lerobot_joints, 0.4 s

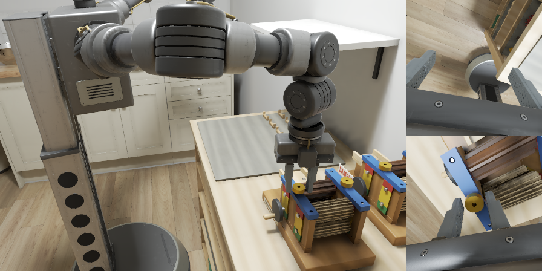R joints 127 72 -139 93 -77 10 -139, 424 -597 158, 0 0 -100, 92 -39 0, 34. L joints 118 34 -125 97 -70 21 149, 552 310 220, 0 0 -100, 0 -100 0, 110. Torso joints 741. Base. Camera 68 -1049 575, 27 85 -46, 95 -32 -5
{"right_j1.pos": 127.4, "right_j2.pos": 72.1, "right_j3.pos": -138.8, "right_j4.pos": 93.3, "right_j5.pos": -76.6, "right_j6.pos": 10.0, "right_j7.pos": -139.2, "right_grip.pos": 31, "left_j1.pos": 118.3, "left_j2.pos": 34.3, "left_j3.pos": -124.8, "left_j4.pos": 96.6, "left_j5.pos": -69.5, "left_j6.pos": 20.9, "left_j7.pos": 148.9, "left_grip.pos": 100, "t1.pos": 741.0, "forward.pos": 0.0, "left.pos": 0.0, "turn_left.pos": 0.0}

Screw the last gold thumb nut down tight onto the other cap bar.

{"right_j1.pos": 127.5, "right_j2.pos": 71.9, "right_j3.pos": -139.3, "right_j4.pos": 93.1, "right_j5.pos": -76.2, "right_j6.pos": 10.2, "right_j7.pos": -160.9, "right_grip.pos": 0, "left_j1.pos": 118.3, "left_j2.pos": 34.2, "left_j3.pos": -124.8, "left_j4.pos": 96.5, "left_j5.pos": -69.5, "left_j6.pos": 20.9, "left_j7.pos": 148.9, "left_grip.pos": 100, "t1.pos": 741.0, "forward.pos": 0.0, "left.pos": 0.0, "turn_left.pos": 0.0}
